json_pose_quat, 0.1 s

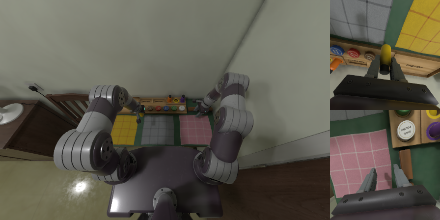R 467 -253 72, -1 26 -97, 100 5 1, 48. L 458 189 110, 37 1 -93, -2 100 0, 30. Base. Head 0 58. Camera 12 0 846, 53 0 -85, 0 -100 0
{"right": {"position": [0.467, -0.253, 0.072], "rotation": [0.092, -0.682, -0.719, -0.092], "gripper": 0.048}, "left": {"position": [0.458, 0.189, 0.110], "rotation": [0.190, -0.010, 0.982, 0.004], "gripper": 0.030}, "base": [0.000, 0.000, 0.000], "head": [0.002, 1.010]}

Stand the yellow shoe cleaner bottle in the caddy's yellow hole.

{"right": {"position": [0.467, -0.253, 0.071]}, "left": {"position": [0.470, 0.155, 0.117], "rotation": [0.190, 0.003, 0.982, 0.002], "gripper": 0.028}}
